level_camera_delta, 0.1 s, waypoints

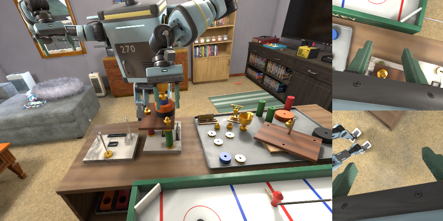R -518 101 800, 19 97 -18, -66 -1 -75, 110. L -19 249 439, 1 87 -49, -100 0 -2, 50. Base. Camera 1301, -5 52 85, 100 10 0

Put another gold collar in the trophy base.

R501499499500501500500 L569530515501499500500 B500500500
